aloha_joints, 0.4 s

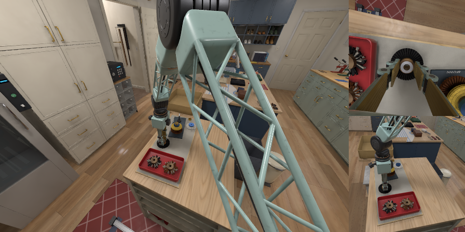R joints -44 43 101 0 36 -48, 593 549 51, 0 0 -100, 100 4 0, 42. Torso joints 154. Camera 61 243 719, 75 30 -59, 37 -93 0
[-0.774, 0.753, 1.767, -0.002, 0.624, -0.839, 0.24, 0.154]

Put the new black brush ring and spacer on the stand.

[-0.765, 0.726, 1.745, -0.002, 0.673, -0.848, 0.19, 0.154]
